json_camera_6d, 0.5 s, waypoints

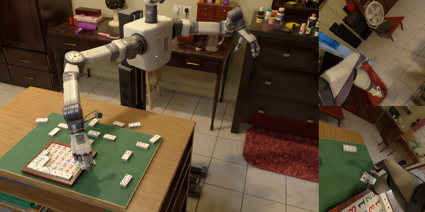R -302 242 1293, -1 85 52, 42 48 -78, 24, tips 15 26 125, 23 66 125, 6 65 126, -10 42 56, -22 42 51. L 494 -304 1760, -2 84 55, -80 -34 50, 96, tips 15 12 123, 21 -106 124, 4 -106 125, -13 -107 122, -28 -104 102. Base. Camera 1814, 2 -84 -55
{"right": {"position": [-0.302, 0.242, 1.293], "rotation": [0.910, -0.206, 0.360, 0.415, 0.476, -0.775], "gripper": 0.024, "thumb": [0.015, 0.026, 0.125], "index": [0.023, 0.066, 0.125], "middle": [0.006, 0.065, 0.126], "ring": [-0.010, 0.042, 0.056], "little": [-0.022, 0.042, 0.051]}, "left": {"position": [0.494, -0.304, 1.760], "rotation": [-0.602, 0.429, -0.673, -0.798, -0.341, 0.497], "gripper": 0.096, "thumb": [0.015, 0.012, 0.123], "index": [0.021, -0.106, 0.124], "middle": [0.004, -0.106, 0.125], "ring": [-0.013, -0.107, 0.122], "little": [-0.028, -0.104, 0.102]}, "base": [0.000, 0.000, 0.000]}

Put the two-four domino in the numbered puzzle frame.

{"right": {"position": [-0.430, 0.225, 1.324], "rotation": [0.984, 0.124, -0.128, -0.173, 0.501, -0.848], "gripper": 0.010, "thumb": [0.016, 0.039, 0.122], "index": [0.023, 0.060, 0.124], "middle": [0.006, 0.058, 0.123], "ring": [-0.010, 0.042, 0.056], "little": [-0.022, 0.042, 0.051]}, "left": {"position": [0.495, -0.304, 1.760], "rotation": [-0.602, 0.429, -0.673, -0.798, -0.341, 0.496], "gripper": 0.096, "thumb": [0.015, 0.012, 0.123], "index": [0.021, -0.106, 0.124], "middle": [0.004, -0.106, 0.125], "ring": [-0.013, -0.107, 0.122], "little": [-0.028, -0.104, 0.102]}, "base": [0.000, 0.000, 0.000]}
